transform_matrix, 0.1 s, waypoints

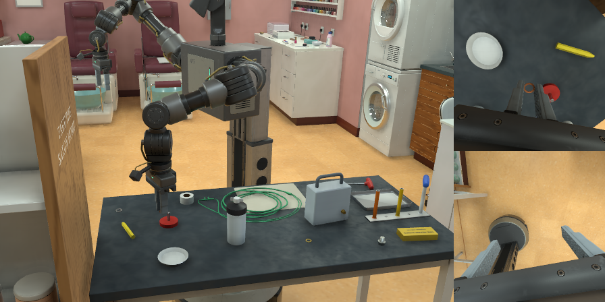R 418 -391 305, 0 0 -100, 0 -100 0, 110. L 538 474 106, 0 0 -100, 1 -100 0, 19. Base. Camera 1001 1551 723, -51 -79 -35, -84 54 0
right matrix: 1.000 0.000 0.000 0.418 0.000 -1.000 0.001 -0.391 0.000 -0.001 -1.000 0.305; gripper: 0.110
left matrix: 1.000 0.007 -0.001 0.538 0.007 -1.000 -0.003 0.474 -0.001 0.003 -1.000 0.106; gripper: 0.019
base: 0.000 0.000 0.000

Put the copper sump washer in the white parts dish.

right matrix: 1.000 0.000 0.000 0.417 0.000 -1.000 0.000 -0.392 0.000 0.000 -1.000 0.304
left matrix: 1.000 0.000 0.000 0.537 0.000 -1.000 0.000 0.497 0.000 0.000 -1.000 0.100; gripper: 0.016
